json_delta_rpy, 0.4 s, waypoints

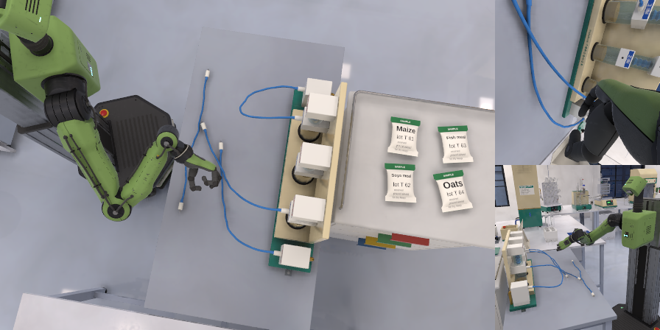R 397 -457 165, -13 -87 -48, 97 -1 -25, 14, tips 18 26 107, 18 67 108, 6 44 74, -10 41 66. Base. Camera 488 -712 1533, 4 22 -97, 97 -23 -1

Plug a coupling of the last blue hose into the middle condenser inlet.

{"arm": {"position": {"x": -78.5, "y": -0.9, "z": -85.0}, "rotation": {"roll": 13.0, "pitch": -11.3, "yaw": -20.4}, "thumb": {"thumb_x": 0.5, "thumb_y": -0.6, "thumb_z": 0.3}, "index": {"index_x": 0.0, "index_y": -0.1, "index_z": 0.0}, "middle": {"middle_x": 0.0, "middle_y": 0.1, "middle_z": -0.6}, "ring": {"ring_x": 0.0, "ring_y": 0.0, "ring_z": 0.1}}}
